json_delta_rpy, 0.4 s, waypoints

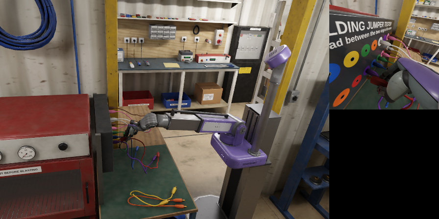R 810 64 333, 47 4 -88, 9 -100 0, 15, tips 14 31 122, 23 62 123, 6 59 122, -8 29 64, -17 31 56. Base. Camera 988 1286 1157, -28 -85 -45, -96 28 8

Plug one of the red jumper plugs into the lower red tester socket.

{"arm": {"position": {"x": 27.4, "y": 11.1, "z": -43.5}, "rotation": {"roll": -0.3, "pitch": 1.5, "yaw": -5.2}, "grip": 0.00, "thumb": {"thumb_x": 4.9, "thumb_y": 30.3, "thumb_z": -13.2}, "index": {"index_x": -2.3, "index_y": -15.1, "index_z": -4.0}, "middle": {"middle_x": -1.0, "middle_y": -15.6, "middle_z": -8.0}, "ring": {"ring_x": -0.1, "ring_y": 0.0, "ring_z": -0.7}, "little": {"little_x": 0.6, "little_y": -0.2, "little_z": 1.4}}, "base": {"forward": 0.1, "left": 0.0, "turn_left": 0.0}}
